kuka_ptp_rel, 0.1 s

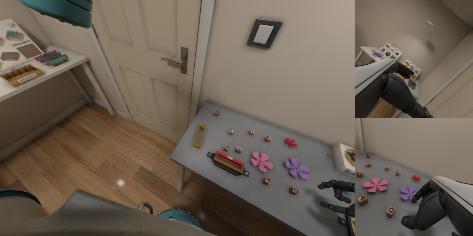R joints -43 49 38 117 82 -42 7, 341 -424 73, 12 45 -89, 98 -17 5, 23, tips 15 21 125, 15 73 125, 6 43 74. L joints -3 147 32 134 -115 106 28, 450 368 542, 93 35 -10, 35 -94 0, 96, tips 15 12 123, 21 -106 124, 4 -106 125. Torso joints 310. Base. Camera 141 20 561, 62 17 -77, 26 -96 0

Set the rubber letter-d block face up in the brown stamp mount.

R: PTP_REL {A1 -0.15, A2 -0.42, A3 0.01, A4 -0.02, A5 0.99, A6 -0.36, A7 -0.38}
R: GRIP(23.0)
